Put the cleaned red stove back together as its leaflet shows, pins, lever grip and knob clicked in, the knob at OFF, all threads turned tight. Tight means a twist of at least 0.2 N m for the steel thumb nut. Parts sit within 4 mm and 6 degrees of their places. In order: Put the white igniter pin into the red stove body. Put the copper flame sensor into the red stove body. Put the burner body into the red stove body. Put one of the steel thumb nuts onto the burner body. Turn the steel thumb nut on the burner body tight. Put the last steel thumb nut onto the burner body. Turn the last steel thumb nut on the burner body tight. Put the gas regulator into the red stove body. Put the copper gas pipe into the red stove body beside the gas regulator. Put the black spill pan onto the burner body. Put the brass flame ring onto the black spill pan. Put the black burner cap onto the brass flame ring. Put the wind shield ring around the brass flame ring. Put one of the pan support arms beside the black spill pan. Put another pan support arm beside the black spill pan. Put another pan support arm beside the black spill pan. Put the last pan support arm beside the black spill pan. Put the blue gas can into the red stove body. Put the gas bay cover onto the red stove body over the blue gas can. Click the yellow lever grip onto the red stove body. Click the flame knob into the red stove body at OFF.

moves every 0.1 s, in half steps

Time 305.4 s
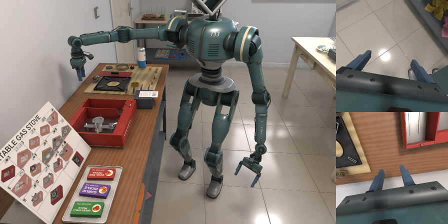C532 R372659601500600500497500400043e432607647 L611790523458585467439501579110e631675573

B448474500
B445473500
B447474500
B454477500
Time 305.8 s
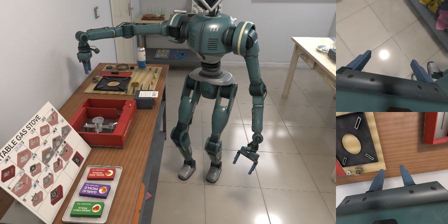C532 R375659626500600500497500400043e435607672 L614789548458584467439501579110e634675598

B463482500
B475488500
B489495500
R501500496
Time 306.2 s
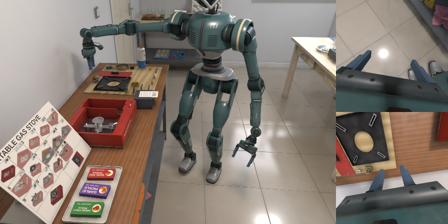C532 R377658639500600499497499400043e436607685 L615789561458584466439501579110e635675611

hold
hold
hold
hold
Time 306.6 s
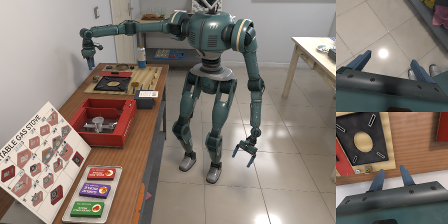C532 R376659638500600500497500400043e436607685 L615789560458584467439501579110e635675610

hold
hold
R500508500e500508500 L500506500e500508500
R500520500e500520500 L500520500e500520500
R500536500e500534500 L498538500e497536497
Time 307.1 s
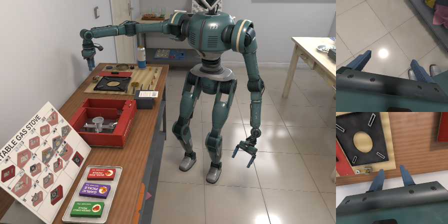C532 R377661638500600500497500400043e436609685 L615791561458584467439501579110e635677610

R500548500e500544500 L500550500e488546491
R500556500e500548500 L500556500e479550483
R500550500e500546500 L500550500e490546491
R500544500e500544500 L500544500e499544498
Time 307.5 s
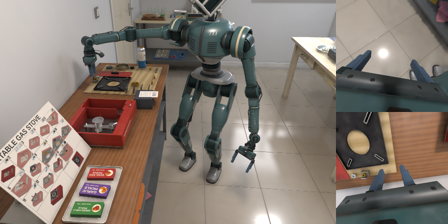C532 R376671638500600500497500400043e436618685 L615802561458584467439501579110e632687608

R500540500e500542500 L502542500e501542502
R500542500e500542500 L500542500e501542502
R500542500e500544500 L500542500e502542500
R500542500e500542500 L502542500e500542500
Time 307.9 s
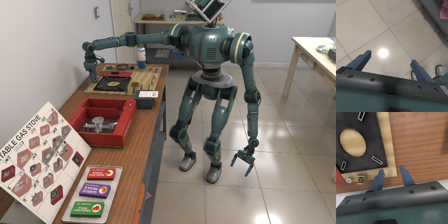C532 R377680638500600500497500400043e436627685 L615811561458584467439501579110e632696608

R500536500e500540500 L500538498e509540506
R500524500e500534500 L500526500e524534520
R500510500 Le521516515
R500502500
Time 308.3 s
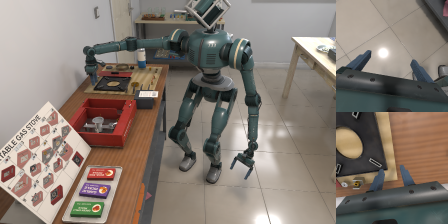C532 R377686638500600500497500400043e436634685 L615817561458585467439501579110e636702611

hold
L498502500
hold
hold
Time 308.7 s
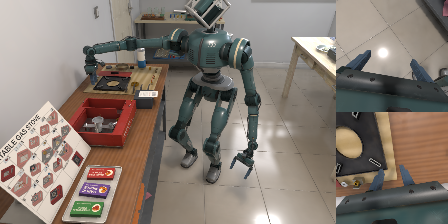C532 R376686638500600500497500400043e436634685 L615817561458584467439501579110e635702610

hold
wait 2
R495500530500486500500
R489502561500470500500
R485502579500462500500
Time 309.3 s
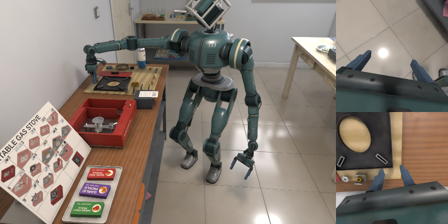C532 R375686646500600500510500401043e437634689 L615817561458584467439501579110e635702610

R486502577500460500500
R486502577500460500500 L500500500
R485502581500462500500
R485502581500462498500
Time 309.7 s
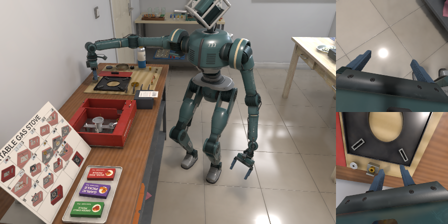C532 R372686663500600499538500407043e438633698 L615817561458584467439501579110e635702610

R485500579500460498500
R488502577502460500500
R487504579502460500500
R485506579500460500500
